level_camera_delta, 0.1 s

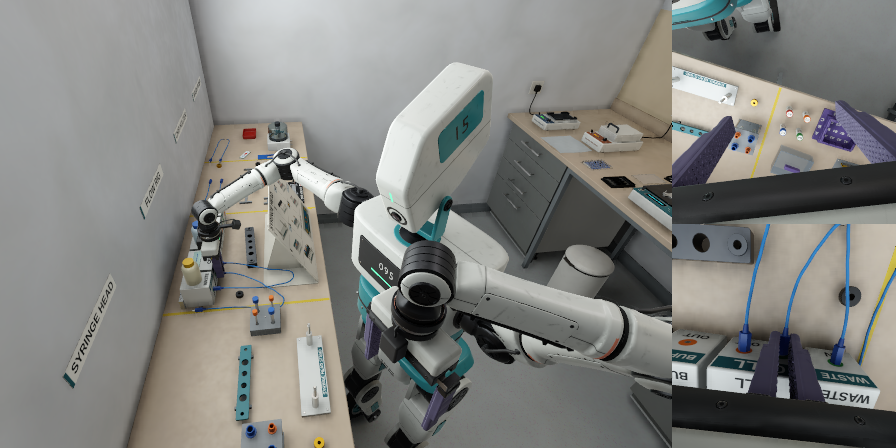R -383 937 880, 0 100 0, 14 0 -99, 12. L 112 575 299, 0 100 0, 57 0 -82, 128. Base. Camera 985, 1 63 78, 100 -2 0

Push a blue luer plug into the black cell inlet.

R482500498498500507488 L496500500500500500500 B500500500
